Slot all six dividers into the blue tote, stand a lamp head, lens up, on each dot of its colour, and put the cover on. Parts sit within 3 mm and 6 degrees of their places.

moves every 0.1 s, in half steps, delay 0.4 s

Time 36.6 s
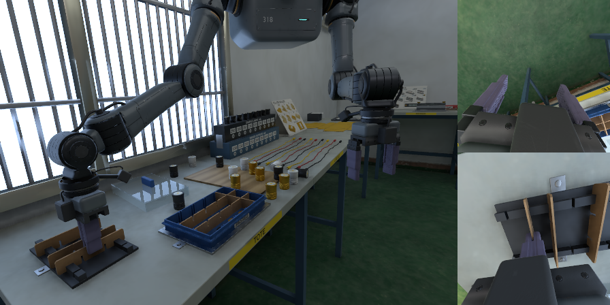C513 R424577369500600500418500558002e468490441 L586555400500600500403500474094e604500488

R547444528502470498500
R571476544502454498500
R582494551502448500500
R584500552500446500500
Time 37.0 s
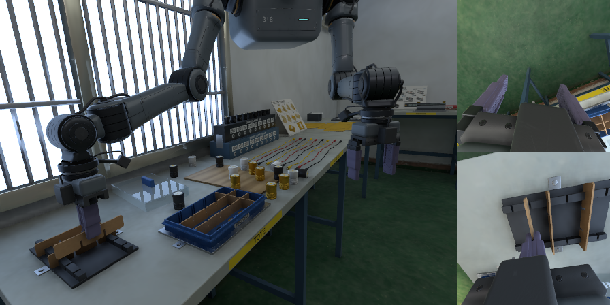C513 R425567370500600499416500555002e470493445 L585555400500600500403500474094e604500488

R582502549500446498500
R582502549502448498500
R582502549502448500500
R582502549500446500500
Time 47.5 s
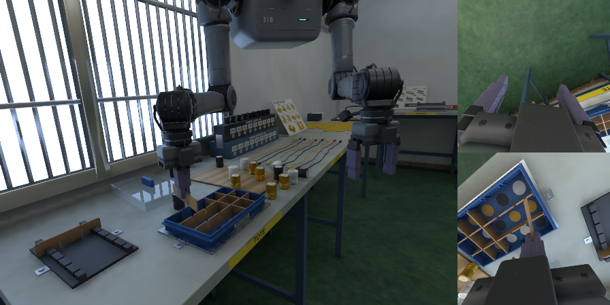C513 R471561397500600500420500439002e493505484 L586555400500600500403500474094e604500488

R504520503
R502510500
hold
hold
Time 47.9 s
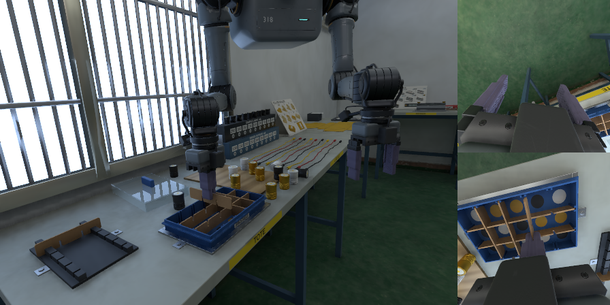C513 R485566402500600500442500419002e492505490 L586555400500600500403500474094e604500488

R498504500
R498510500
R498512500
R500512500
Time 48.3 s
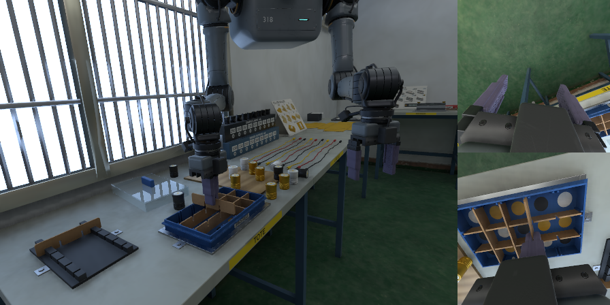C513 R485569402500600500443500418002e491505490 L586555400500600500403500474094e604500488

hold
hold
hold
R500514500
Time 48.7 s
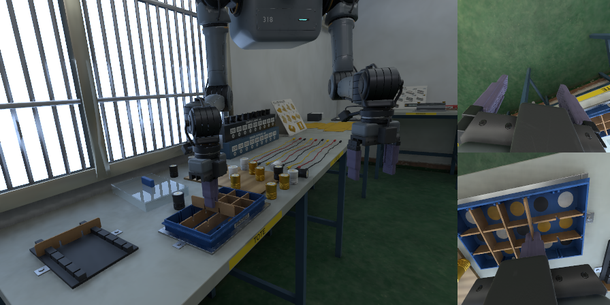C513 R485571402500600500443500418002e490505490 L586555400500600500403500474094e604500488

R500528500500500500514
R498528500
R500520500
hold
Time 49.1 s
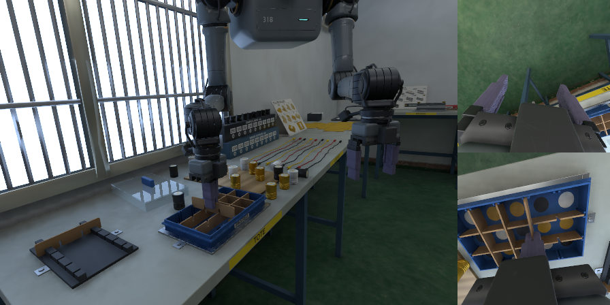C513 R485572402500600500443500418002e490505490 L586555400500600500403500474094e604500488

R500502500
hold
hold
hold
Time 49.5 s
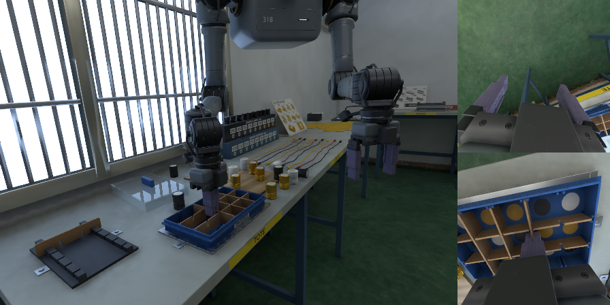C513 R485577402500600500443500418003e487505489 L586555400500600500403500474094e604500488

hold
R500484500
R498464500500502500506
R482444498500510500500
R463434493500520500500
R437456488500534500500
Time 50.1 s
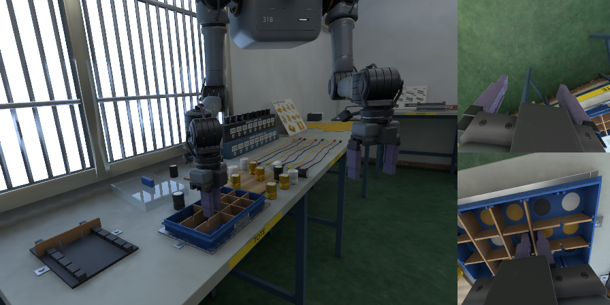C513 R485577402500600500443500418016e487505489 L586555400500600500403500474094e604500488

R415486485500546500500
R405500485500552500500
R405500483500552500500
R406500481500552500500
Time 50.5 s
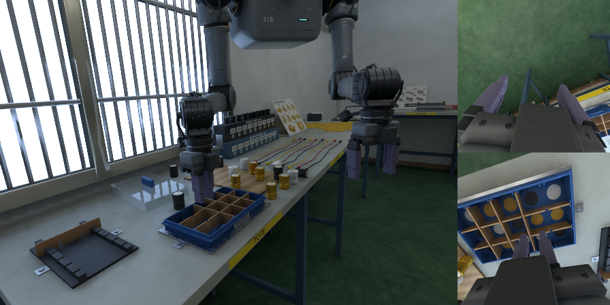C513 R479565401500600500434500425022e493505489 L586555400500600500403500474094e604500488

R406500481500552502500
R405500483500550502500
R405500485500550500500
R405498483500552500500
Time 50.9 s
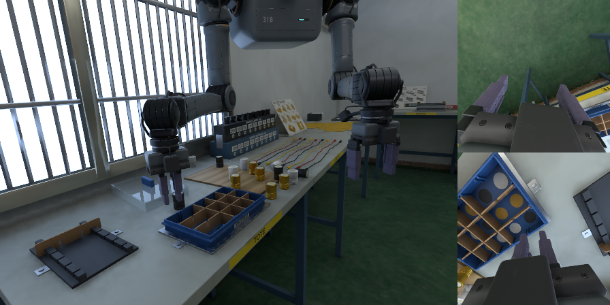C513 R458564397501600500410501456022e492505482 L586555400500600500403500474094e604500488

R405498483500552502500
R405500483500552502500
R405500483500550502500
R407498484500550500500
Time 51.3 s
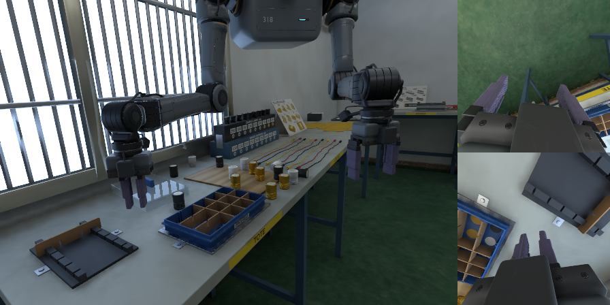C513 R437565393501600500400501495022e484504472 L586555400500600500403500474094e604500488

R415498485500546500500
R435500487500536502500
R459500492500522502500
R482500498500510500500
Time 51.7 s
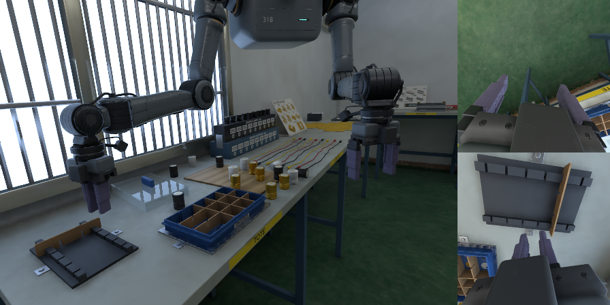C513 R416565389500600500406500534022e473500461 L586555400500600500403500474094e604500488

hold
hold
hold
hold
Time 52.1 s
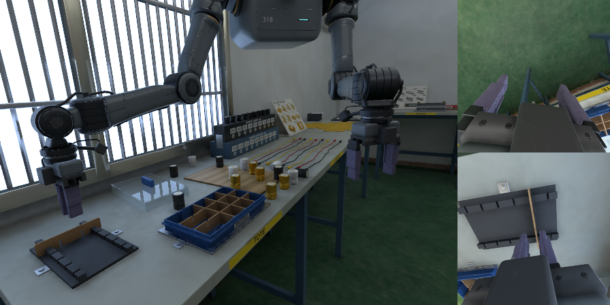C513 R403564386500600500417500556022e464495453 L586555400500600500403500474094e604500488

R497514496500502500500
R491532491
R491546491500502500500
R491552493500502500478
R497542496
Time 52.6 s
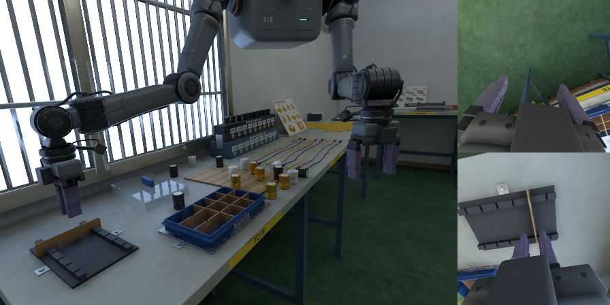C513 R403565386500600500417500556022e464494453 L586555400500600500403500474094e604500488

R498522498
R500510500
R500502500
hold
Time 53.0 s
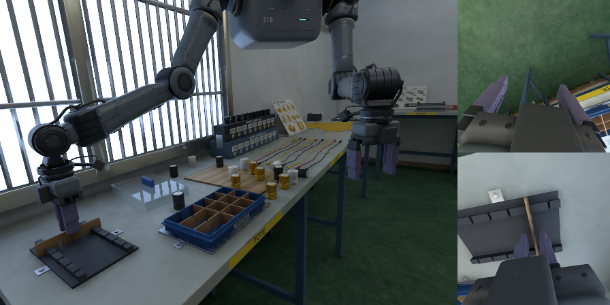C513 R401575384500600500418500558022e460491448 L586555400500600500403500474094e604500488

hold
hold
hold
R500484500
R500466500
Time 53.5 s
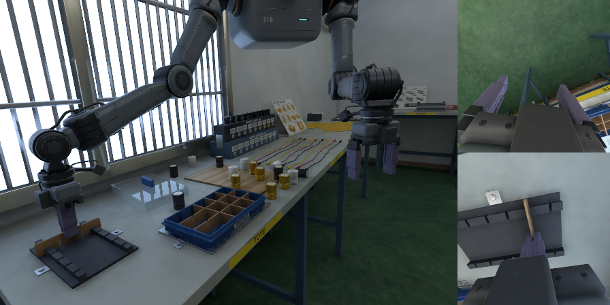C513 R401577384500600500418500557002e459490447 L586555400500600500403500474094e604500488

R508440501500496500500
R520424503500488500500
R548444504500472500500
R578472506502456500500
R594492509502446500500
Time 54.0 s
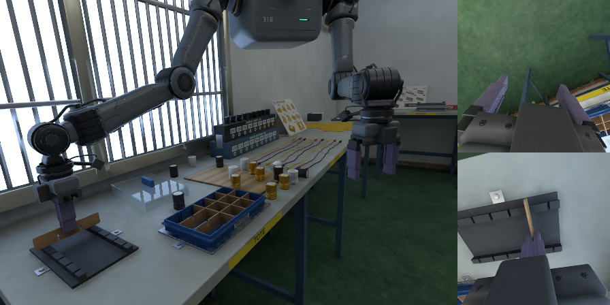C513 R402571384500600500418500557002e460491448 L586555400500600500403500474094e604500488

R594500509500444498500
R590502508500446498500
R590500508500446500500
R592500508500446500500
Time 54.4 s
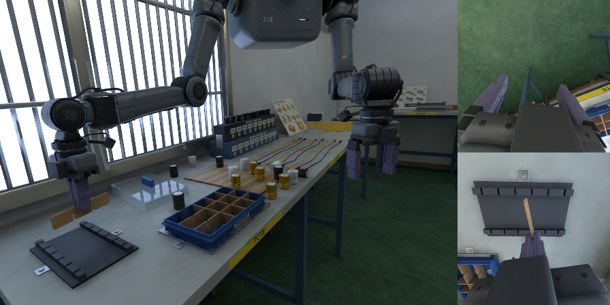C513 R414561385499600500406499535002e468497456 L586555400500600500403500474094e604500488

R592502508500448498500
R590502506500448498500
R590500506500446500500
R592500508500446500500
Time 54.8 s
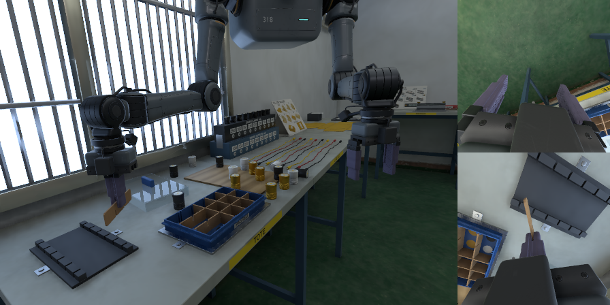C513 R435561388499600499400499493002e479502465 L586555400500600500403500474094e604500488

R592500508500448498500
R590502508500448498500
R584508505500450500500
R564526507500462500500
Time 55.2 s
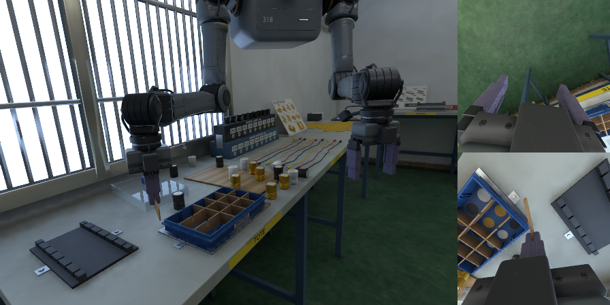C513 R455561390500600499412499453002e487504473 L586555400500600500403500474094e604500488

R540540503500474500500
R520536503
R506522501500498498500
hold
